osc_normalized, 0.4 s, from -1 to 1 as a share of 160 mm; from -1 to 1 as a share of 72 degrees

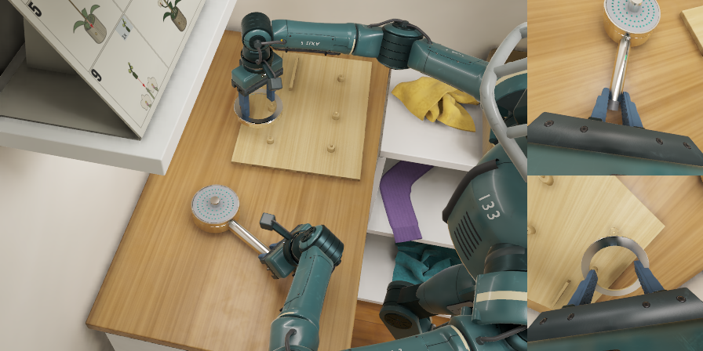R 595 -289 92, 0 -1 -100, 53 85 -1, 66. L 459 45 21, 52 -25 -81, -43 -90 0, 22. Base. Camera 283 620 1077, 19 -58 -80, -95 -31 0

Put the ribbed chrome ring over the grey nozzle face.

[0.027, 0.645, 0.016, 0.002, 0.000, 0.286, -0.33, 0.000, 0.000, 0.000, 0.000, 0.000, 0.000, 1.00, 0.000, 0.000, 0.000]
